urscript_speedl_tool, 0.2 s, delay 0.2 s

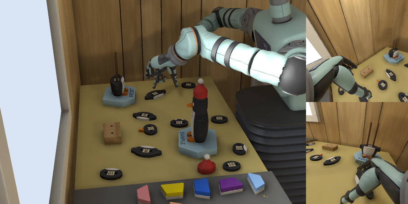R 30 750 1629, 3 76 -65, -100 1 -4, 55, tips 13 -8 104, 13 83 106, 5 37 62. L 11 533 1228, 3 87 50, 100 0 -5, 47, tips 13 1 105, 13 -80 106, 5 -37 62. Base. Camera 805, -1 45 89, 100 2 0

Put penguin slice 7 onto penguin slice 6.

speedl(in_tool([-0.053, 0.076, 0.009, -0.72, 0.25, 0.74]), a=5) # right
rq_move(77) # right
set_thumb([0.000, 0.000, 0.000]) # right
set_index([0.000, 0.000, 0.000]) # right
set_middle([0.000, 0.000, 0.000]) # right
speedl(in_tool([0.000, 0.000, 0.000, 0.00, 0.00, 0.00]), a=5) # left
rq_move(108) # left
set_thumb([0.000, 0.000, 0.000]) # left
set_index([0.000, 0.000, 0.000]) # left
set_middle([0.000, 0.000, 0.000]) # left
set_base([0.000, 0.000, 0.00])
